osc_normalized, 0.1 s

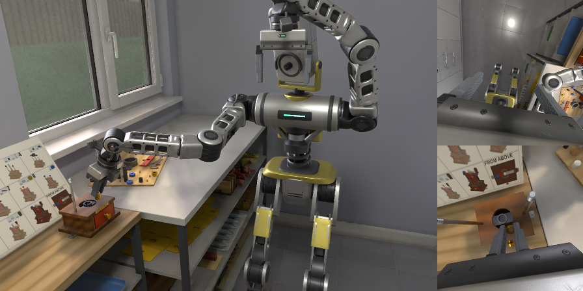R 498 -568 115, 0 -47 -88, -100 0 0, 17. L 404 13 485, 0 0 -100, 0 -100 0, 110. Base. Camera 1306 192 624, -88 -35 -33, -36 93 -3

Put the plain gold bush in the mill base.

[0.015, -0.024, -0.001, 0.000, 0.000, 0.000, 1.00, 0.000, 0.000, 0.000, 0.000, 0.000, 0.000, -1.00, 0.000, 0.000, 0.000]
